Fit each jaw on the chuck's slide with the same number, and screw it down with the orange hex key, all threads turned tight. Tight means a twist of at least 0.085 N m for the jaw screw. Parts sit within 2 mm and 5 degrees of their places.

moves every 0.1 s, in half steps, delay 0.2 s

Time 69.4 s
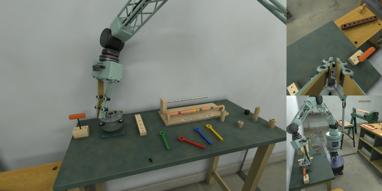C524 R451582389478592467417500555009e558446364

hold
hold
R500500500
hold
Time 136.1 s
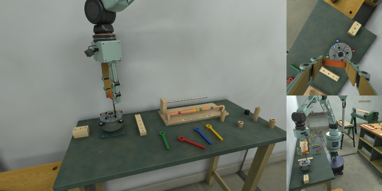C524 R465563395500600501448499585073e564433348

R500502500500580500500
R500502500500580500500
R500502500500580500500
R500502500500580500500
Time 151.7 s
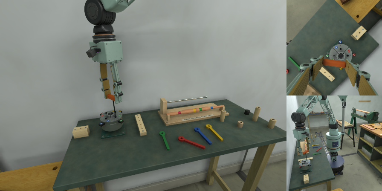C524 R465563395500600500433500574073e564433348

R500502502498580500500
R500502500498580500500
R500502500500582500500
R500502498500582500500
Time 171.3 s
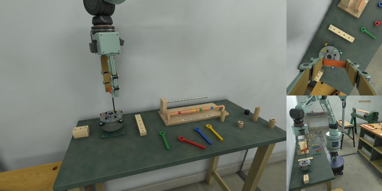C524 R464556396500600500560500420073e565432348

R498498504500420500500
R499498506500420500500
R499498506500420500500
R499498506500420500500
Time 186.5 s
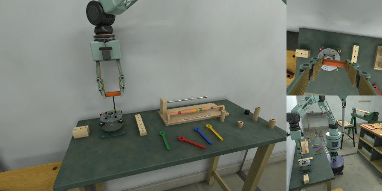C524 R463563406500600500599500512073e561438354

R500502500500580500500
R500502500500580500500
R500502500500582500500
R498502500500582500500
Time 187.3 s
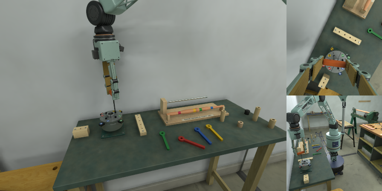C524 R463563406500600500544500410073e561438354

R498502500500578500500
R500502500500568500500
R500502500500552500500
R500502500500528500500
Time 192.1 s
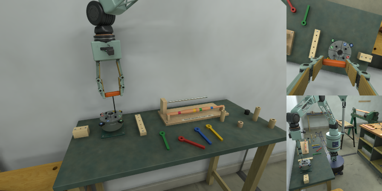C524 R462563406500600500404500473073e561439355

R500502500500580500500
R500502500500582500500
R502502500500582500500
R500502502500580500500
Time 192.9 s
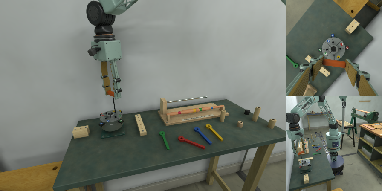C524 R463563407500600499436501577073e561439355

R500502500500580500500
R500502500498582500500
R500502502498582502500
R500502500500582500500
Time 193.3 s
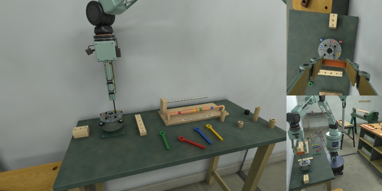C524 R463563406500600500492500600073e561438354

R500502500500580500500
R500502500500580500500
R500502500500582500500
R500502500500582500500
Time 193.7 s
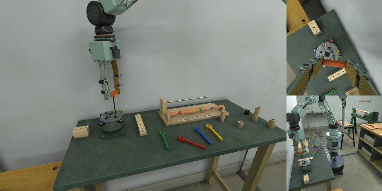C524 R463563406500600500550500586073e561438355

R500502500500580500500
R500502500500580500500
R500502500500582500500
R500502498500582500500
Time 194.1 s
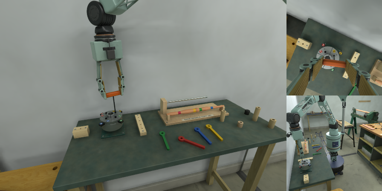C524 R463563406500600500591500542073e561438355

R500502500500582500500
R498502500500580500500
R500502500500580500500
R500502500500582500500
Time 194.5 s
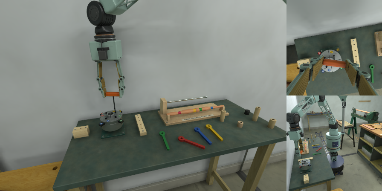C524 R463563406500600500598500481073e561438354

R500502500500582500500
R498502500500580500500
R500502500500580500500
R498502500500582500500
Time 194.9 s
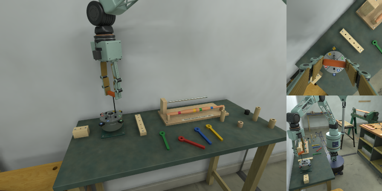C524 R463563406500600500569500428073e561438354

R500502500500582500500
R500502500500582500500
R500502500500578500500
R498502502500568500500
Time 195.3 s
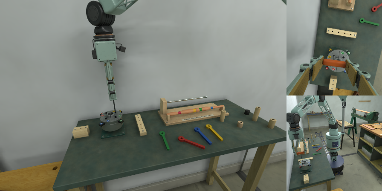C524 R462563406500600500515500401073e561438354

R498502502500552500500
R500502500500528500500
hold
R500502500
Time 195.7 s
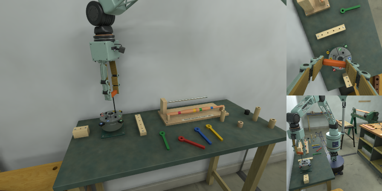C524 R462563406500600500470500405073e561439355

hold
R500500500500496500500
R500492500500486500500
R500486500500468500500
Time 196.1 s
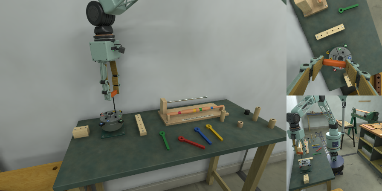C524 R462563406500600500469500405073e561439354

R500488500500444500500
R500498500500426500500
R500502500500420500500
R500500500500418500500
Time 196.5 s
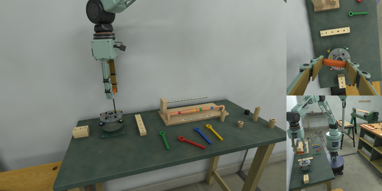C524 R462562406500600500500500400073e561438354

R502498500500418500500
R500500500500418500500
R500500500500418500500
R500500500500418500500
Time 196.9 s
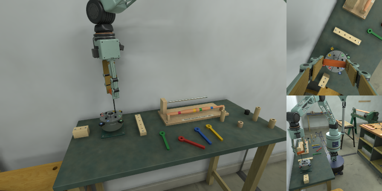C524 R463562406500600500558500418073e561438354

R502498500500420500500
R502500502500420500500
R500500502500418500500
R500500500500418500500
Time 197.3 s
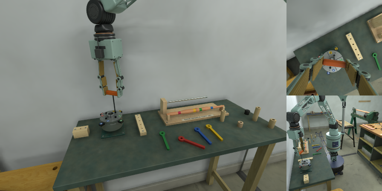C524 R463562406500600500594500467073e562438354

R500500500500418500500
R500498500502418500500
R500500502500418500500
R500500500500418500500
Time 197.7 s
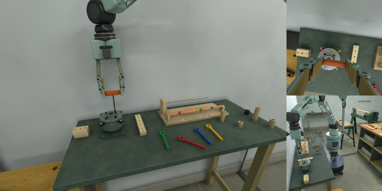C524 R463562406500600500596500528073e561438354

R500500502500418500500
R500498500500418500500
R500498500500418500500
R500500500500418500500
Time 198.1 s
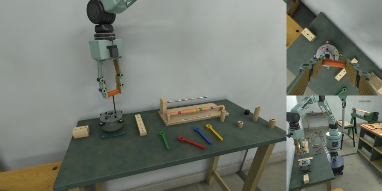C524 R463562406500600500562500579073e561438355

R498500500502418500500
R498500500500418500500
R500500500500418500500
R500500502500418500500
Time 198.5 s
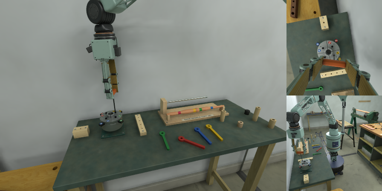C524 R463562406500600500505500600073e561438354

R500500500500418500500
R498500500500418500500
R500500500500418500500
R500500500500418500500
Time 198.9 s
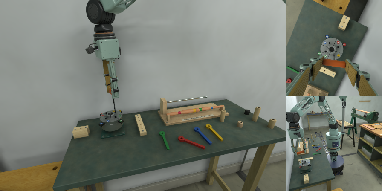C524 R463562407500600500446500584073e561438355

R500500500500418502500
R498500500500418500500
R500498500500418500500
R500500498500418500500
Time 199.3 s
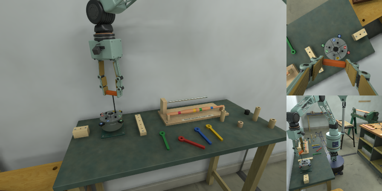C524 R462562407500600500407500537073e561438355

R500502498500424500500
R500504500500434500500
R500508500500458500500
R500508500
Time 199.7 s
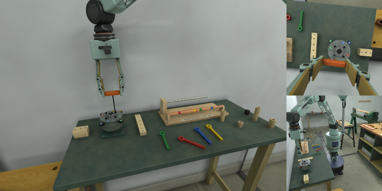C524 R462562406500600500402500479073e561438354

R500506500500514500500
R500504500500538502500
R500502500500558500500
R500502500500574500500
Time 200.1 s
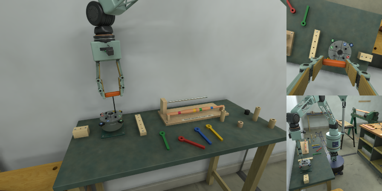C524 R462563406500600500403500475073e560439355

R500502502500580500500
R500502500500582500500
R500502500500582500500
R500502500500580500500
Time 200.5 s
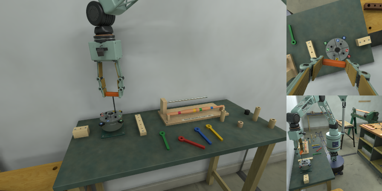C524 R462563406500600500404500529073e561439355

R502502500500580502500
R500502502500582500500
R500502502498582500500
R500502500500582500500
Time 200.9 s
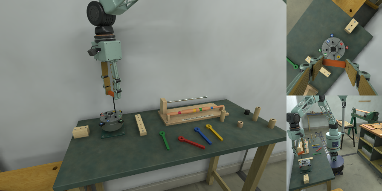C524 R463563406499600500438499579073e561438354

R502502500500580500500
R500502500500580500500
R500502500500580500500
R500502500500582500500
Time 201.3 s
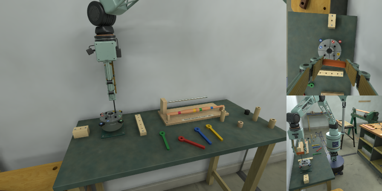C524 R463564406500600500495500600073e561438355

R500502500500582500500
R500502500500582500500
R500502500500580500500
R500502500500580500500
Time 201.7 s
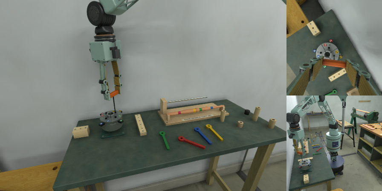C524 R463564406500600500554500584073e561438355

R500502500500582500500
R500502500500582500500
R500502500500580500500
R498502500500580500500
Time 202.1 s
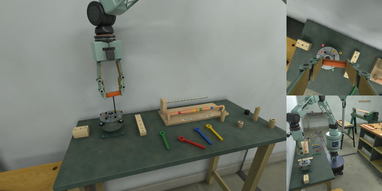C524 R463564406500600500593500538073e561438355

R500502500500582500500
R500502500500582500500
R500502500500582500500
R500502500500582500500
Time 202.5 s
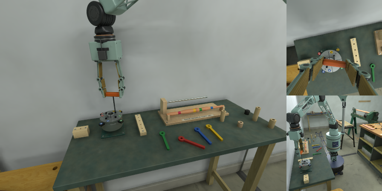C524 R463564406500600500598500478073e561438354

R498502500500580500500
R498502500500580500500
R498502500500582500500
R500502500500582500500
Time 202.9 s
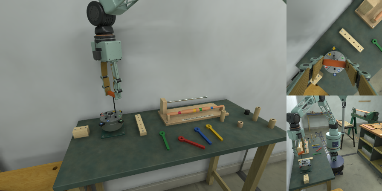C524 R463564406500600500567500426073e561438354

R500502500500580500500
R500502500500580500500
R500502500500576500500
R500502502500566500500
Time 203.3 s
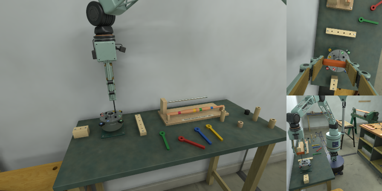C524 R462564406500600500512500401073e561439354

R500502502498548500500
R500502500500524500500
hold
hold
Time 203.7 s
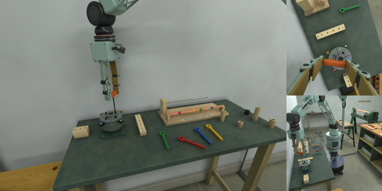C524 R462564406500600500469499405073e561439355

hold
R500494502498488500500
R500486502498472500500
R500486500500448500500
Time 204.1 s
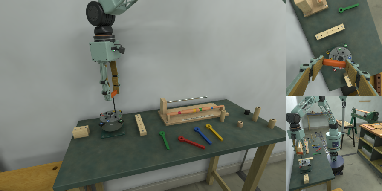C524 R462564406500600500470500405073e561438354

R500496498500428500500
R500502500500420500500
R500502500500418500500
R500498500500418500500
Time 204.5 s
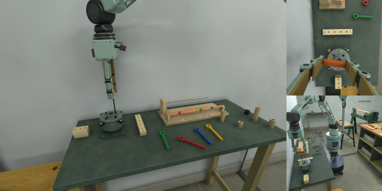C524 R463562406500600500512500401073e561438354

R500500500500418500500
R502500500500420500500
R500500500500420500500
R500498500500418500500
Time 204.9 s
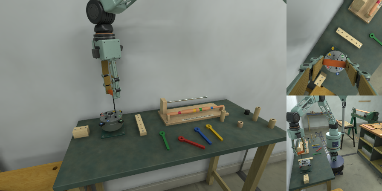C524 R463562406500600500568500426073e561438354

R500500500500418500500
R502500500500418500500
R500500502500418500500
R500498502500418500500
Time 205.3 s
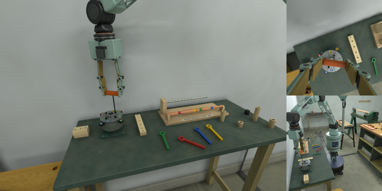C524 R463562406500600500598500479073e561438354

R500500500500418500500
R500500500500418500500
R500500500500418500500
R500500502500418500500
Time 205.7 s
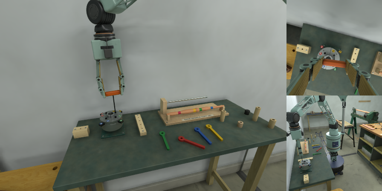C524 R463562406500600500592500540073e561438355

R500500502500418502500
R500500500500418500500
R500498500500418500500
R498498500502418500500
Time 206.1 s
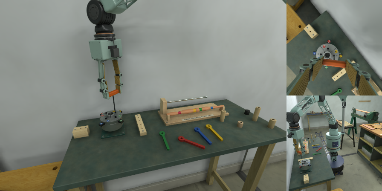C524 R463562407500600500552500586073e561438355

R500500500500418500500
R500500500500418500500
R500500502500418500500
R500498500500418500500
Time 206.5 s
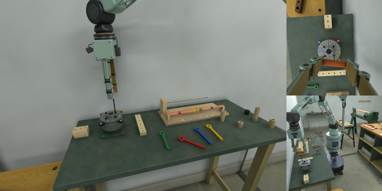C524 R463562406500600500492500600073e561438355

R500500500500418500500
R498500500500418500500
R498500500500418500500
R500500500500418500500
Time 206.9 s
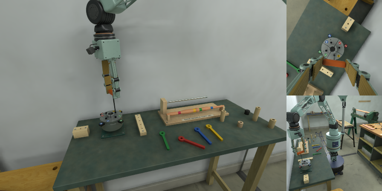C524 R463562407500600500436500576073e561438355

R500500500500418502500
R500500498500418502500
R500500498500418500500
R500500500500424500500
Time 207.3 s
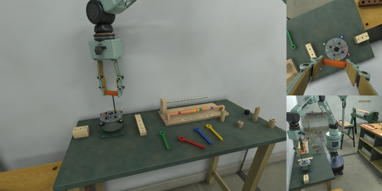C524 R462562407500600500403500525073e561438355

R500502500500430500500
R500506500500450500500
R500510500
R500508500500510500500
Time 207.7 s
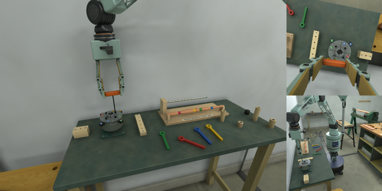C524 R462563406500600500405500470073e561438355

R500504500500534500500
R500502500500556500500
R500502500500572500500
R500502500500578500500
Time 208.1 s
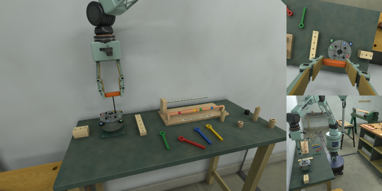C524 R462564406500600500402500482073e561439355

R500502500500580500500
R500502500500582500500
R500502502500582500500
R500502502498582500500
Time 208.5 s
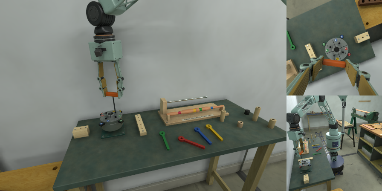C524 R462564406500600500409500540073e561439355

R500502502498580500500
R502502500500580502500
R500502498502582500500
R500502498500582500500
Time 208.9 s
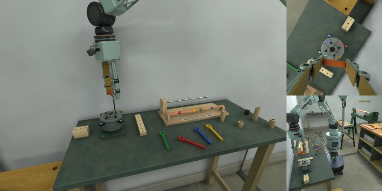C524 R463564407500600499448501586073e561439355

R498502500498580500500
R500502500498580502500
R500502500500582500500
R500502500500582500500
